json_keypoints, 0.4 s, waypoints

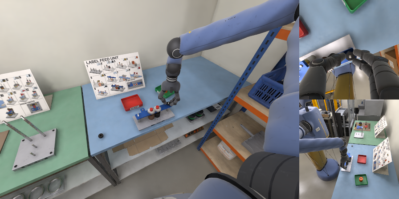R 629 -327 105, 0 0 -100, -35 -94 0, 19, tips 0 -21 176, 15 21 178, -15 21 177. Base. Camera 134 -33 673, 68 -22 -70, -32 -95 0
{"arm": {"points": [629.5, -326.8, 224.9, 635.9, -308.5, 104.9, 622.1, -345.1, 105.0], "thumb": [0.0, -20.8, 176.0], "index": [15.2, 20.7, 177.8], "middle": [-15.2, 20.8, 177.3]}, "base": [0.0, 0.0, 0.000]}

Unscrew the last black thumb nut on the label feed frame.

{"arm": {"points": [627.4, -326.4, 224.5, 623.2, -315.1, 104.5, 630.8, -338.1, 104.6], "thumb": [0.0, -14.4, 173.9], "index": [15.2, 15.5, 176.3], "middle": [-15.2, 16.0, 175.9]}}
